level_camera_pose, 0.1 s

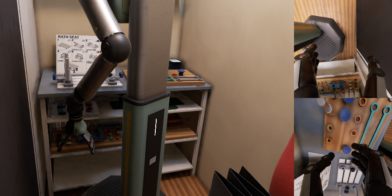R -23 262 1775, 0 100 0, 50 0 -87, 44, tips 0 -32 145, 23 30 146, 0 30 147, -23 30 146. L -284 630 963, -1 100 -2, -99 -2 -13, 126, tips 0 76 145, 23 -74 147, 0 -74 147, -23 -74 147. Base. Camera 1301, 2 35 94, 100 -6 0
R494566694500600500550500413044t500500500i500500500m500500500r500500500 L429657491499600498401498487126t500500500i500500500m500500500r500500500 B500500500

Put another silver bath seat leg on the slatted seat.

R502566703500600501559500420044t500501500 L429657491499600498401499487126
